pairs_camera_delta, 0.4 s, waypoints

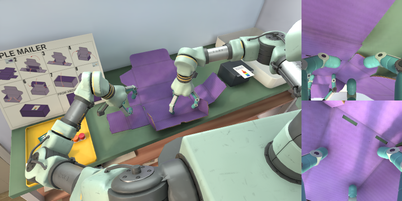R 132 16 880, 0 69 72, 34 68 -65, 100, tips 0 -57 146, 51 30 145, -49 31 145. L -91 13 852, 43 29 86, -88 -7 47, 45, tips 0 31 133, 26 -15 133, -26 -16 133. Base. Camera 665, 0 -69 -73

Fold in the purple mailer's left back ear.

R: position x=+1 y=+11 z=+11 rotation rx=+0.1 ry=-0.1 rz=-0.1 grip=-15 thumb thumb_x=+0 thumb_y=+1 thumb_z=+0 index index_x=-4 index_y=-3 index_z=+2 middle middle_x=+3 middle_y=-4 middle_z=+1 | L: position x=-7 y=-15 z=+21 rotation rx=+0.1 ry=-2.3 rz=-2.2 grip=-1 thumb thumb_x=+0 thumb_y=+0 thumb_z=+0 index index_x=+0 index_y=-1 index_z=-1 middle middle_x=+0 middle_y=+0 middle_z=+0 | base forward=+0 left=+0 turn_left=+0.0
